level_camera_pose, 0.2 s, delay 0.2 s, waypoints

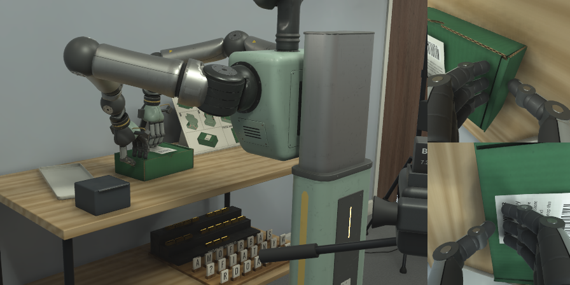R -233 450 1957, -10 99 9, 74 13 -66, 9, tips 0 -14 145, 23 13 147, 0 13 147, -23 12 147. L -258 466 1792, 23 87 44, -44 49 -75, 23, tips 0 21 145, 23 -20 146, 0 -20 146, -23 -20 146. Base. Camera 1302, 0 22 97, 100 -1 0
R442612739490599509574513434009t500500500i500500500m500500500r500500500 L436617698523587544456549425023t500500500i500500500m500500500r500500500 B500500500

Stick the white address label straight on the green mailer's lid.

R444614738491599508574512434016i500507503m500506503r500507503 L435620698523588542457548424022i500502501m500502500r500501502
